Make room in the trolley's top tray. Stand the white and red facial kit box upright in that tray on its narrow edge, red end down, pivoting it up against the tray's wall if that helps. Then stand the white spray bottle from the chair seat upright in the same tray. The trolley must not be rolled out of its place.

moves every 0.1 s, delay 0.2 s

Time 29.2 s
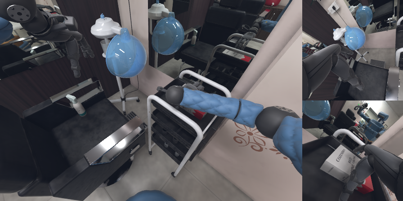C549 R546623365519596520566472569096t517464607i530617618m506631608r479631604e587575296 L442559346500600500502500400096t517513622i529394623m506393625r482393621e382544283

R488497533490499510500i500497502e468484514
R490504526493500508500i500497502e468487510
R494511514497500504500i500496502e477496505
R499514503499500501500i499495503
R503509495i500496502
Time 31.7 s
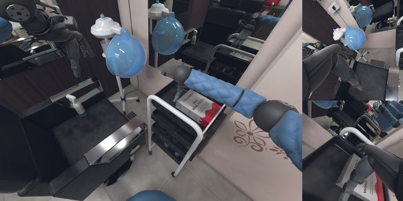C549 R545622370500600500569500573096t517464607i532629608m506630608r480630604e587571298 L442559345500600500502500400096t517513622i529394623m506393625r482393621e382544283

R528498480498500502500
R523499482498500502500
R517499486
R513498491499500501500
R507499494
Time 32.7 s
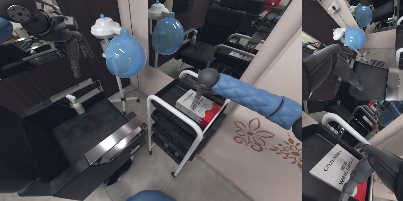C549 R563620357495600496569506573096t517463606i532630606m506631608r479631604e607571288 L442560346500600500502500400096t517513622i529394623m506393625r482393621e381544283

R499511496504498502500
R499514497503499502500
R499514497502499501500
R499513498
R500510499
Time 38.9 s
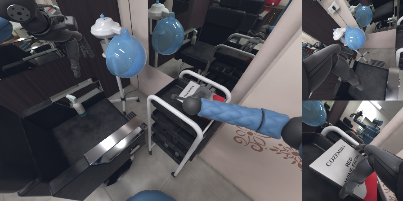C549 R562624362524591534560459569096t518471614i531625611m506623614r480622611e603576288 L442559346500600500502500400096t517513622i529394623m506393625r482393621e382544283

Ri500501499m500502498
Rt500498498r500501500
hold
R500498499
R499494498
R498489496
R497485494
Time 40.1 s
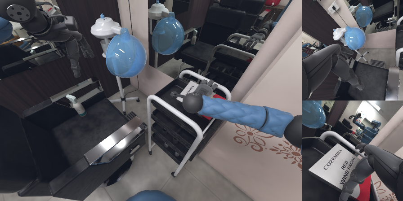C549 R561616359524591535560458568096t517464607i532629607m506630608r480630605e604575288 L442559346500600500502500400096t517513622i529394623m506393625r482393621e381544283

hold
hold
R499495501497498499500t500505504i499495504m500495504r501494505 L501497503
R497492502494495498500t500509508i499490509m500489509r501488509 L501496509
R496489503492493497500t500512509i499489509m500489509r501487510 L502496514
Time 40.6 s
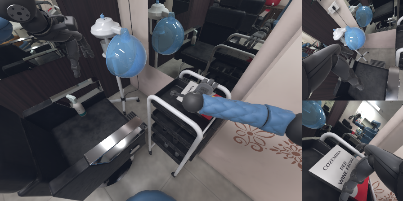C549 R560615358524591535560458568096t517464607i532629607m506630608r480630605e604573289 L442559346500600500502500400096t517513622i529394623m506393625r482393621e381544283

R495487504490492496500t500512508i499489509m500488509r501488509 L502495517
R494485505488491495500t500510505i499487508m500488508r501488507 L502494519
R493484505486490495500i499487507m500488506r501487505 L503494521
R493484505486490495500i498486506m500487504r501487503 L502493522
R493484505486490495500t500502501i499489503m500489502r501491501 L502493521
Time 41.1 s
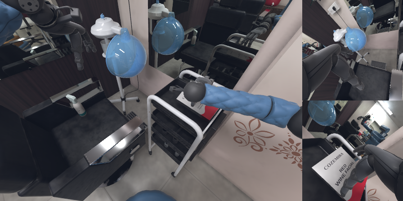C549 R558610360526594524549466580096t517477617i530616618m506616619r481615617e603568292 L442558353500600499502499400096t517513622i529394623m506393625r482393621e386543287

R493485505486489495500t500504502i499494502m500496501 L502494518
R493486505486489495500t500507503i500498500m500497500 L502495516
R493486505487490495500t500511504e488483511 L502496512
R493487505487490495500t500503501i500498500m500499500 L501497508
R492488505486489495500t500499500i500499500m500499500 L500497503
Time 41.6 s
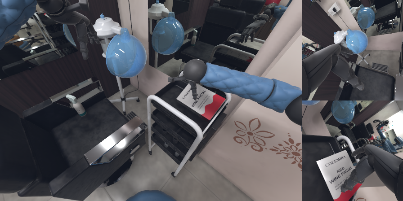C549 R554602363534594502527488596096t517486621i528600625m506601625r483600621e600560297 L443555365500600499502499400096t517513622i529394623m506393625r482393621e392541292

R493489505486489495500t499502501
R493489505486490495500t500504501i500501500
R492489504487490494500t500505501
R492490504487489494500
R493491505486489495500
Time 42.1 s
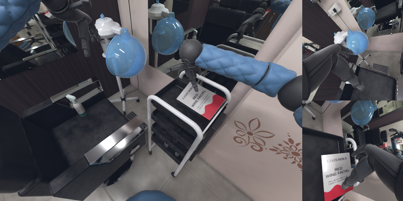C549 R551597365543589487509510599092t517490623i528598625m506600625r483600621e592552303 L444555368500600499502499400096t517513622i529394623m506393625r482393621e394540293

R493491505486490495500
R493492504487490495500
R493492504487489495500
R493493504486489495500
R492493503486490495500
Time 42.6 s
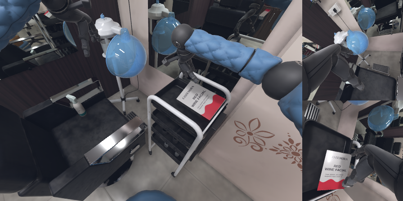C549 R546591368557578474490538592089t517494624i528599625m506599625r483600621e580547307 L443555368500600500502500400096t517513622i529394623m506393625r482393621e394541293

R493493503487490495500
R494493503489491495500
R495495502491492496500
R496497501493494497500
R498497500495496498500
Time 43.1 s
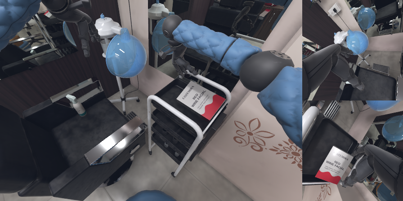C549 R543588371569565468479560577089t517494624i528599625m506599625r483600621e564542309 L443555368500600500502500400096t517513622i529394623m506393625r482393621e394540293

R500497499497498499500
hold
hold
hold
hold
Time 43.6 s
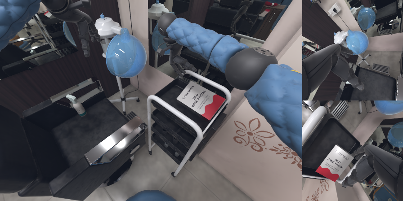C549 R542587372574558467476569568089t517494624i528599625m506599625r483600621e556540309 L444555368500600500502500400096t517513622i529394623m506393625r482393621e394541293

hold
R502499497 L501497498
R502499496
hold
hold
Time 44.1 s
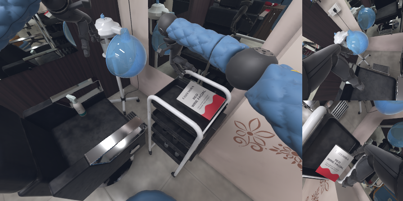C549 R542587372574558467476569569089t517494624i528599625m506599625r483600621e556540309 L443555368500600500502500400096t517513622i529394623m506393625r482393621e394540293

hold
R500502498e496505501 L501501499e503505503
R500509499e497518502 L501509500e506520507
R501519499e499532505 L501519500e509535510
R501525499499499500500e501539505 L501524500499500500500e509541510
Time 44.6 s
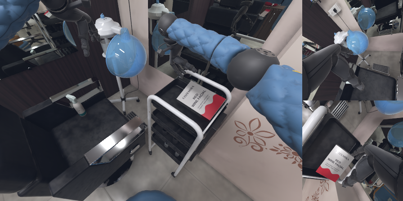C549 R542587371574559467476569569089t517494624i528599625m506599625r483600621e557540309 L444554367500600500502500400096t517513622i529394623m506393625r482393621e394540293

R501526499e501540505 L501525500e508541509
R501522498e501537505 L501522498e507537509
R502518497e501534505 L501518497e507534509
R501513497e500531505 L501513498e508531510
R501507497e499527505 L501507498e509526511
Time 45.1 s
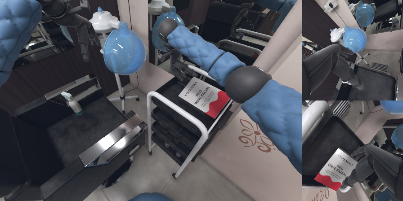C549 R542589366574558467476569568089t517494624i528599625m506599625r483600621e559549306 L444557363500600499502499400096t517513622i529394623m506393625r482393621e397550292

R501500498501501500500e497514503 L500500497501500500500e507514507
hold
R500497497
hold
hold
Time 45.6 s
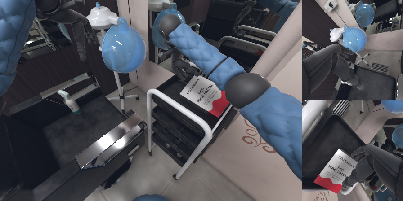C549 R542586363574559467476568569089t517494624i528599625m506599625r483600621e561554305 L444553359500600500502500400096t517513622i529394623m506393625r482393621e400554293

R502504500
R503509501500499500500
R505514502e501499501
R506516503
R508518504
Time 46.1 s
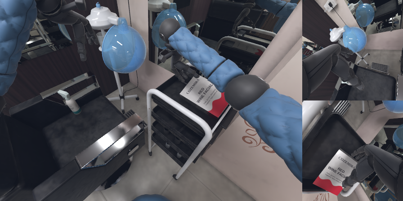C549 R543589364574559468476569568089t517494624i528599625m506599625r483600621e561556305 L444554359500600500502500400096t517513622i529394623m506393625r482393621e400554293

R509522504
R510522504
R510521504
R511521503
R511519501
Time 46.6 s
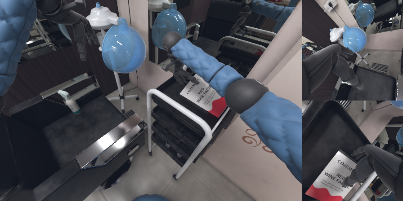C549 R547601367574559467476569568089t517494624i528599625m506599625r483600621e562558304 L444554359500600500502500400096t517513622i529394623m506393625r482393621e400554293

R513513496
R513506492
R511502491
R508500491
R505500494
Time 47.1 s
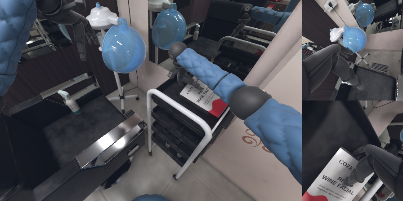C549 R553609366574559468476568569088t517494624i528599625m506599625r483600621e566563303 L444554359500600500502500400096t517513622i529394623m506393625r482393621e400554293

hold
hold
Rt500503500i500498500m500497500r500496500
Rt500505500i500496500m500495500r501494500
Rm500495500r501494500
Rt499504500i500501500m500495500r501494500 L501498499
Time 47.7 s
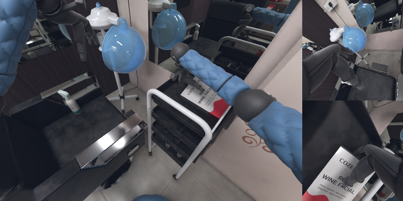C549 R555609365574559468475568569087t517495624i528598625m506599625r483599621e570565302 L444554360500600500502500400096t517513622i529394623m506393625r482393621e400554293

Rm500495500r501494500
Rt499500500i500502500m500495500r501494500
Rt500499500m500495500r501494500
Rm500495500r500500501
Rm500495500
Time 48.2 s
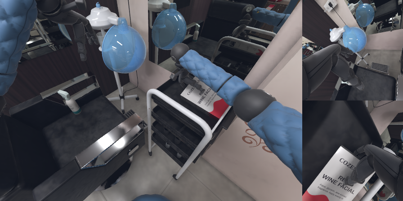C549 R555609365574559468476569569078t517499624i528597625m506591625r484590620e570565302 L444554360500600500502500400096t517513622i529394623m506393625r482393621e400554293

Rm500495500
Rm500495500
Rm500499500r500501500
Rt500507501i500498501m500499500r500500499
Rt501514501i500494501m500497499r500499500
Rt501519501i499491501m500495499r500498500
Rr500497500
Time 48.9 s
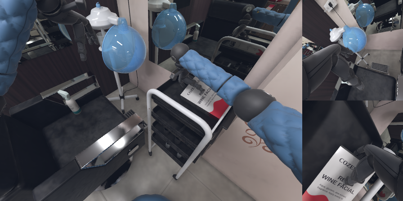C549 R555609365574559468476569568074t517500624i528597625m506584625r484590621e570565302 L444554360500600500502500400096t517513622i529394623m506393625r482393621e400554293

Rm500495499
Rm500494500r500497500
Rr500497500
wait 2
R496492499
R491485499
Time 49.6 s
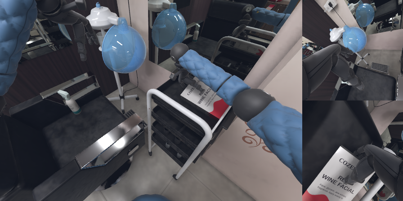C549 R555609365574558467476569568069t517502624i528593626m506583625r484588621e569565302 L444554360500600500502500400096t517513622i529394623m506393625r482393621e400554293

R487477498
R485471496t501513499i500494500m500494498r500497500
R486466492501499501500i500494500m500493498e500482505
R488462488502499502500t500509499i500494500m500490498r500497500e508478506
R492461484t500509498i500493499m500488498e511478504
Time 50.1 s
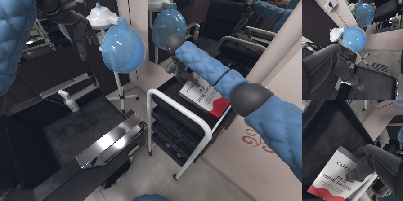C549 R550600364574558467476569568058t517511625i527589626m506582625r484586621e567561304 L444554360500600500502500400096t517513622i529394623m506393625r482393621e400554293

R494463482501499503500t500509498i500493499m500487498r500497500e515475503
R498468482504497507500t500511498i500493499m500487498e527478500
R503472481507495511500t500513498i500493499m500486498r500498500e539484495
R507476481508494514500t500514498i500494499m500485498r500498500e543490491
R509477481507493515500t500515498r500498500e542491488
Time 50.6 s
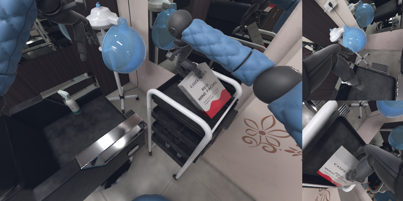C549 R545581355570566475467562571045t517516623i526579625m506576625r484581621e577549305 L444554360500600500502500400096t517513622i529394623m506393625r482393621e400554293

R510479483507494515500r500498500e541491486
R511481484506495515500t499516498r500498500e538492484
R512485487504495516500e535499482
R512487490503496517500r500498500e532505480
R514492491502497517500
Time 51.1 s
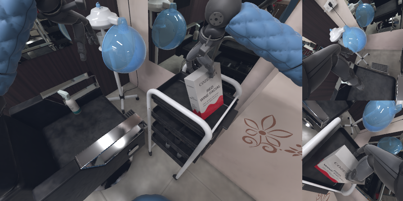C549 R549571347550586493443539572044t518515624i526577624m506575626r485579621e600544298 L444553360500600500502500400096t517513622i529394623m506393625r482393621e400554293

R516494492501497517500
R517498493501497518500t498516497m500487496r500498500
R518500494502498517500
R517503495501499515500e521516475
R515505495501500513500i500497500r500498500
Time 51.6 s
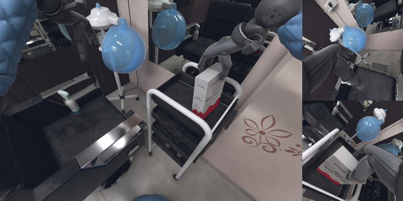C549 R557569343519598499429515569044t517515624i526577624m506575626r485577621e618549285 L444554360500600500502500400096t517513622i529394623m506393625r482393621e400554293

R512505496501500510500
R509503497500500507500
hold
R500499499500500501500t501517498r500498500
hold
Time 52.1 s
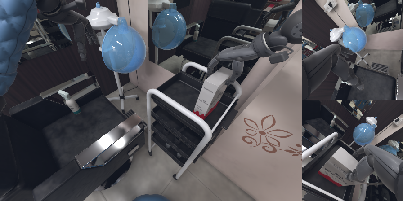C549 R563573342500600500428500569044t516515624i526577625m506575626r485575621e627555273 L444553360500600500502500400096t517513622i529394623m506393625r482393621e400554293

hold
R500497499
hold
R499498497501500499500
R497498495504500498500
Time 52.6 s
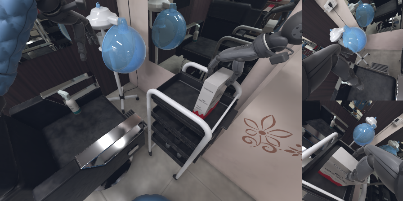C549 R563573342499600500428499569044t516515624i526577625m506575626r485575621e628555272 L444553360500600500502500400096t517513622i529394623m506393625r482393621e400554293

R497498493506500498500
R498499494505500498500
R499501497
R499502499
R499503499
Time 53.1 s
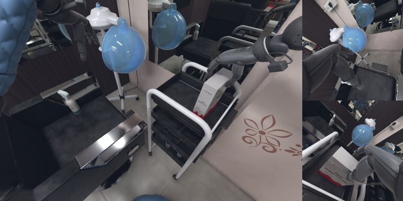C549 R562573340503600508427497569044t516515624i526577625m506575626r485575621e629555270 L444553360500600500502500400096t517513622i529394623m506393625r482393621e400554293

R500502498
R500502498
R500502499
R499497499
hold
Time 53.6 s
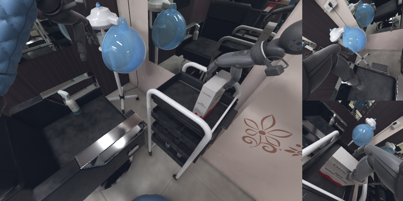C549 R562576340502600507427497569044t516515624i526577625m506575626r485575621e629556269 L444553360500600500502500400096t517513622i529394623m506393625r482393621e400554293

hold
R500498499
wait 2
Rt501516498m500487496r500498500 L498499500m500501500r500501500
R500499499t501508499i500499500m500494498r500499500 L490500505500501502500t500495502i499506501m500506500r501506500
Rt499500500i500501500m500500501r500501500 L481501511501503505500t500489502i499511501m500512500r501512500
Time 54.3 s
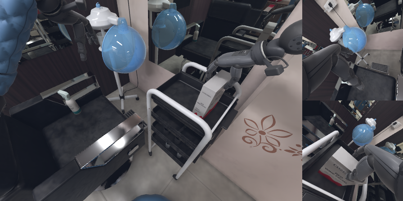C549 R562576340503600507427497569044t516515624i526577625m506574626r485575621e629556270 L444553360500600500502500400096t517513622i529394623m506393625r482393621e400554293

Rt499499500m500501500 L472502516502505507500i499511501m500512500r501512500
Rt499499500i500502500m500502500r500502500 L466503521502506509500t500489500i499512500m500512500r501512500
Rt500498500i500502500m500502499r500503500 L460504524502506510500t500491500i500505500m500505500r500505500
Rt500497500i500504500m500503500r500504500 L457505526502507511500t500497500i500504500m500505500r500505500
Rt500492499i501509500m500511499r499510500 L455505527502508511500i500501500m500501500
